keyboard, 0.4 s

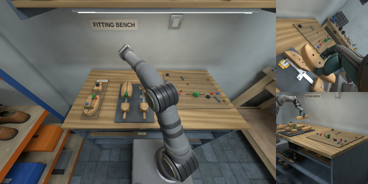R 44 431 491, 0 100 0, 100 0 4, 38, tips 13 13 104, 17 64 105, 3 64 105. Base. Head 0 49. Camera 622, 0 76 65, 100 0 0

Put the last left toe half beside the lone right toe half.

> a6 f11 s1 e1 x15
